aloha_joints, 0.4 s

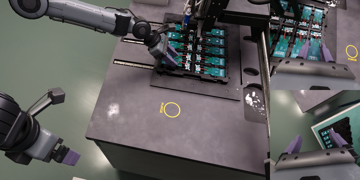R joints 7 -4 -22 104 6 -106 102, 451 -70 1154, 7 9 -99, 99 8 8, 94. L joints 15 -12 58 66 -11 -29 146, 515 469 945, 66 24 -71, 35 -94 0, 40. Torso joints 743. Base. Camera 675 -65 1620, -28 41 -87, 85 53 -2
[0.266, -0.209, 1.010, 1.146, -0.185, -0.500, 2.541, 0.42, 0.123, -0.077, -0.377, 1.814, 0.105, -1.856, 1.773, 1.00, 0.743, 0.000, 0.000, 0.000]

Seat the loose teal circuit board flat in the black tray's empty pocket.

[0.266, -0.209, 1.009, 1.151, -0.183, -0.498, 2.539, 0.00, 0.123, -0.077, -0.378, 1.814, 0.105, -1.856, 1.773, 1.00, 0.743, 0.000, 0.000, 0.000]
